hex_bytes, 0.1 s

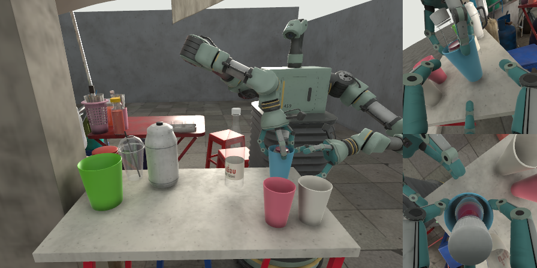R 267 321 732, 23 96 -16, -89 14 -43, 76, tips 0 -49 147, 39 22 146, -39 22 146. L 356 361 742, -96 26 -8, -11 -10 99, 119, tips 0 68 146, 59 -33 147, -58 -34 147. Camera 459, -1 32 95, 100 2 0

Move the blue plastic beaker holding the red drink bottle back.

8528487687C781E8E5917800800800800800800800800800800800800800800800270800800800800800800800800800
